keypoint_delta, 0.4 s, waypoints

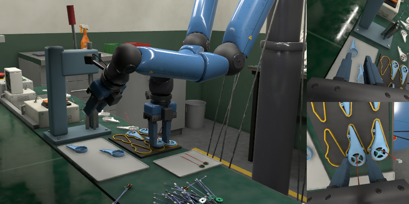R 22 387 1074, -2 100 -1, 82 2 57, 39. L -173 268 1013, -48 72 50, 64 -10 76, 30. Base. Camera 426, 0 24 97, 100 -1 0

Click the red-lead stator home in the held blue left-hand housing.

R500510501531501522468499478 L500500500 B500500500
